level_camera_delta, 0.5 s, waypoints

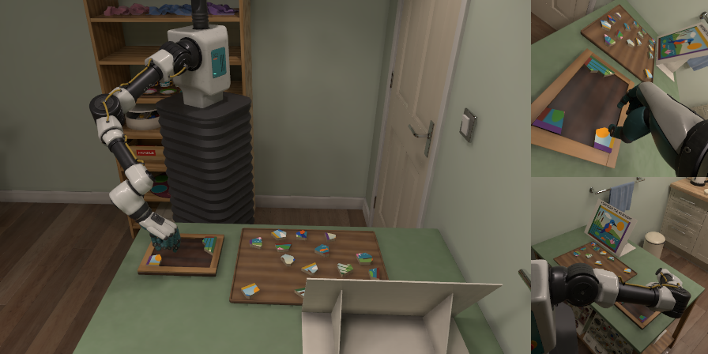R -324 829 1044, -4 100 0, 99 4 -11, 23, tips 15 20 124, 15 73 125, 6 44 73, -10 40 65, -21 39 59. Base. Camera 898, 0 48 88, 100 1 0

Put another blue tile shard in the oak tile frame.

R670489533499572497504t500498500i500503500m500500502r500500500l500500501 B500500500
